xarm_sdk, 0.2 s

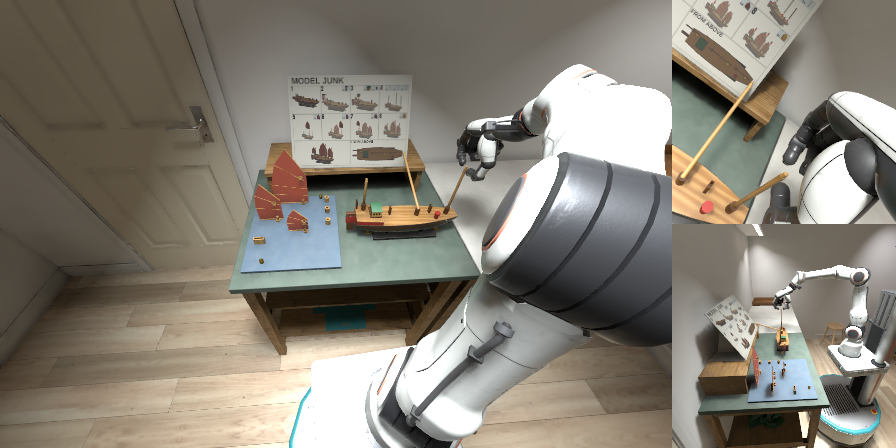R 549 -307 243, 7 -1 -100, 100 -6 7, 13, tips 24 42 154, 25 91 157, 9 62 105, -14 57 94, -30 56 85. Base. Head -8 47. Camera 20 144 648, 67 -9 -73, -14 -99 0
arm.set_servo_cartesian([548.7, -306.7, 243.2, 176.0, 0.6, 86.2])
arm.set_gripper_position(79)
arm.move_thumb(24.0, 42.4, 154.4)
arm.move_index(24.6, 91.0, 156.9)
arm.move_middle(8.8, 61.8, 105.0)
arm.move_ring(-14.4, 56.5, 94.0)
arm.move_little(-30.1, 55.6, 84.6)
base.move(0.0, 0.0, 0.0)
head.move(-8.0, 47.1)

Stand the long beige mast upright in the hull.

arm.set_servo_cartesian([556.3, -298.8, 266.1, 177.7, 1.8, 91.5])
arm.set_gripper_position(80)
arm.move_thumb(24.1, 42.5, 154.4)
arm.move_index(24.1, 90.4, 156.7)
arm.move_middle(8.7, 62.0, 105.3)
arm.move_ring(-14.2, 56.7, 93.2)
arm.move_little(-29.7, 55.6, 84.5)
base.move(0.0, -0.2, 0.0)
